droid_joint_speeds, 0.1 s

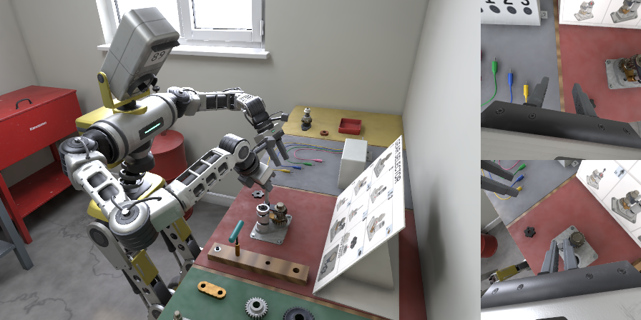R joints 79 28 -70 99 -98 72 1, 482 18 140, 22 53 -82, 92 -38 0, 11. L joints 57 65 -51 126 -118 79 42, 458 243 105, 53 -12 -84, -21 -98 0, 46. Torso joints 408. Camera 744 -725 680, -36 79 -50, 91 40 -3

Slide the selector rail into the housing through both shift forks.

[-0.09, 0.02, -0.05, 0.01, -0.08, -0.08, -0.02, 1.00, 0.00, -0.01, 0.00, -0.01, 0.00, 0.00, 0.00, 0.58, 0.000]
